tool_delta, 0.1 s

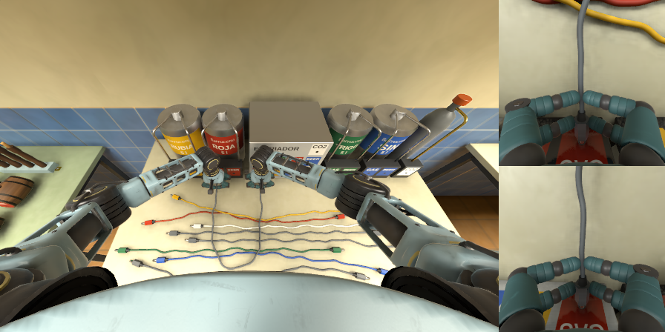R 48 688 356, 1 100 3, -100 1 -4, 2, tips 19 -9 108, 19 10 109, -19 16 108, -19 -15 108. L -147 689 354, 0 100 4, -100 0 1, 2, tips 19 8 109, 19 -10 109, -19 -15 107, -19 15 108. Base. Head 0 56. Camera 716, 0 83 56, 100 0 0

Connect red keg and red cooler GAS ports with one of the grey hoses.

R491500500500500500498t500506496i500491493m500491495r500507496 L491500500500500500498t500494496i500510494m500508495r500492495 B500500500
